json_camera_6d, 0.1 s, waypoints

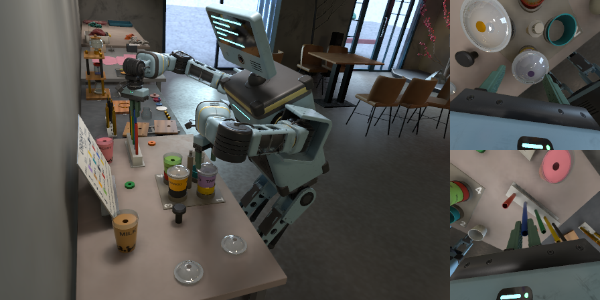R -400 -161 1442, -11 89 45, -94 -24 25, 12. L -74 45 1257, -10 88 46, 61 -31 72, 78. Base. Camera 784, 10 -88 -46
{"right": {"position": [-0.400, -0.161, 1.442], "rotation": [-0.329, 0.398, -0.856, -0.938, -0.240, 0.249], "gripper": 0.012}, "left": {"position": [-0.074, 0.045, 1.257], "rotation": [-0.784, -0.353, 0.511, 0.614, -0.314, 0.724], "gripper": 0.078}, "base": [0.000, 0.000, 0.000]}

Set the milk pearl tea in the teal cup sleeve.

{"right": {"position": [-0.285, -0.181, 1.358], "rotation": [-0.328, 0.399, -0.856, -0.939, -0.238, 0.249], "gripper": 0.009}, "left": {"position": [-0.151, 0.073, 1.151], "rotation": [-0.780, -0.357, 0.514, 0.618, -0.309, 0.723], "gripper": 0.095}, "base": [0.000, 0.001, 0.000]}
